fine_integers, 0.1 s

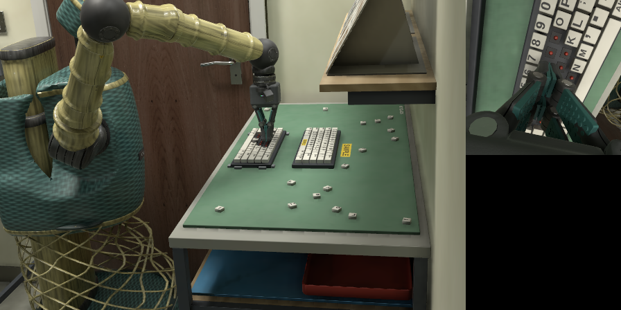R 639 -185 47, 0 -6 -100, -100 8 -1, 0. Base. Camera 805 -1935 600, -15 93 -33, 99 13 -7
63885,-18540,4741,20981,-22844,766,0,0,0,0

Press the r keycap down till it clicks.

63890,-18573,2939,20891,-22760,768,0,2,1,3
